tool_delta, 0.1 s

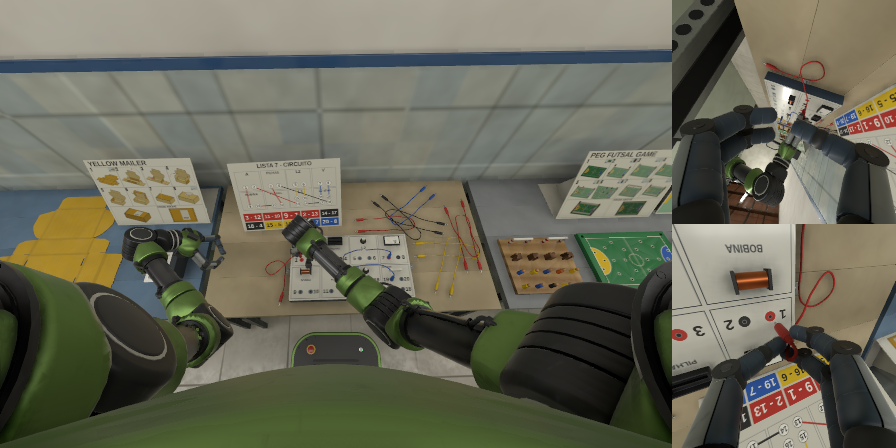R -128 900 359, -39 92 10, -92 -38 -8, 0, tips 0 -6 143, 12 14 147, -12 2 143. L -377 821 308, 73 65 -20, 1 28 96, 15, tips 0 17 130, 12 -15 131, -12 -16 131. Base. Head 0 62. Camera 1004, 0 88 47, 100 0 0

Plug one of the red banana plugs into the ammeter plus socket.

R502494515499504502500t500509496i500486495m500499500 L500500500t500500500i500500500m500499500 B500500500
